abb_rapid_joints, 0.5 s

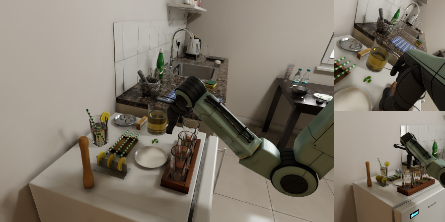R joints 8 8 115 -37 -97 61, 553 -189 122, 17 -7 -98, 17 -98 10, 22, tips 22 28 129, 23 85 130, 8 53 89, -13 48 80. Torso joints 714. Camera 407 459 527, 22 -87 -45, -95 -29 9
MoveAbsJ [8.2,7.6,115.3,-37.5,-97.0,61.2], vmax, fine, tool0;
g_MoveTo 22.2;
Set_thumb [22.0,27.7,128.6];
Set_index [22.8,85.1,130.0];
Set_middle [8.0,52.8,89.2];
Set_ring [-13.2,48.2,79.8];
Set_torso [714.1];

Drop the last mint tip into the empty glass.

MoveAbsJ [6.4,17.3,98.6,-45.0,-106.2,87.6], vmax, fine, tool0;
g_MoveTo 22.3;
Set_thumb [21.6,27.0,128.6];
Set_index [22.3,85.2,129.8];
Set_middle [8.1,52.8,89.3];
Set_ring [-13.2,48.2,79.9];
